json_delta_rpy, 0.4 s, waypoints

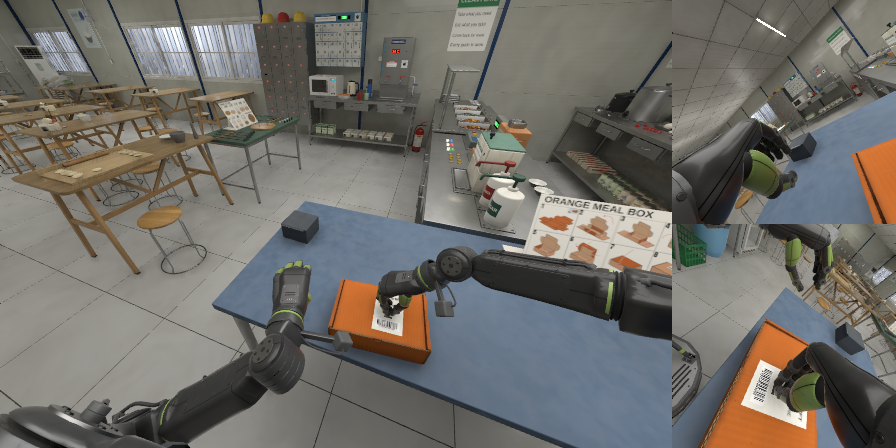R 453 -14 101, -5 0 -100, 8 100 -1, 0, tips 15 41 124, 21 51 125, 4 49 125, -12 51 122, -28 53 109. L 421 199 179, 64 19 -74, -71 -24 -67, 25, tips 15 -27 124, 21 -67 126, 4 -67 125, -13 -67 122, -27 -69 109. Base. Camera 106 26 630, 76 23 -61, 29 -96 0

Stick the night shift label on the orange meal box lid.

{"right": {"position": {"x": -24.7, "y": -1.2, "z": -12.0}, "rotation": {"roll": 0.0, "pitch": 0.3, "yaw": -0.1}, "thumb": {"thumb_x": 1.0, "thumb_y": 3.0, "thumb_z": -1.0}, "index": {"index_x": -0.8, "index_y": -3.7, "index_z": -0.8}, "middle": {"middle_x": 0.1, "middle_y": -0.3, "middle_z": -0.1}, "ring": {"ring_x": 0.0, "ring_y": 0.5, "ring_z": 0.0}, "little": {"little_x": 0.0, "little_y": -0.5, "little_z": 0.0}}, "left": {"position": {"x": 0.5, "y": 0.7, "z": -0.1}, "grip": 0.27, "thumb": {"thumb_x": 0.8, "thumb_y": -0.4, "thumb_z": 0.8}, "index": {"index_x": 0.0, "index_y": 0.3, "index_z": 0.2}, "middle": {"middle_x": 0.0, "middle_y": -0.2, "middle_z": 0.1}, "ring": {"ring_x": -0.2, "ring_y": 0.1, "ring_z": 0.0}, "little": {"little_x": 0.0, "little_y": -0.1, "little_z": -0.1}}, "base": {"forward": -0.1, "left": 0.0, "turn_left": 0.0}}
